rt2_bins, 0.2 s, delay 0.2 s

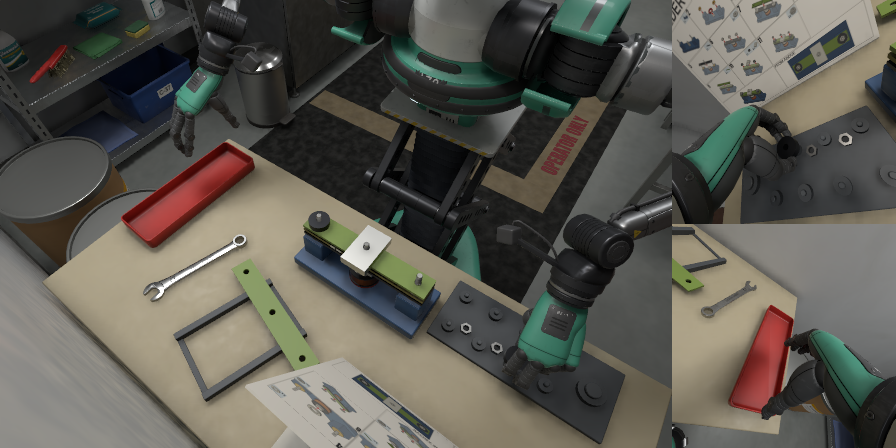R 404 -340 955, 0 2 -100, 98 -19 -1, 96, tips 15 -12 123, 21 106 124, 4 106 125, -13 107 122, -28 104 102. L 434 357 886, -1 0 -100, -99 -17 1, 30, tips 15 -23 124, 24 -68 125, 6 -68 125, -10 -43 56, -22 -42 51. Base. Camera 772 282 1542, -46 -38 -80, -60 80 -3

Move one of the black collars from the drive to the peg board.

0 128 128 128 128 128 128 0 128 128 128 128 128 128 128 128 128 128 128 128 128 128 128 128 128 128 128 128 130 216 128 128 128 128 128 128 128 128 128 128 128 128 128 128 128 128 128 128
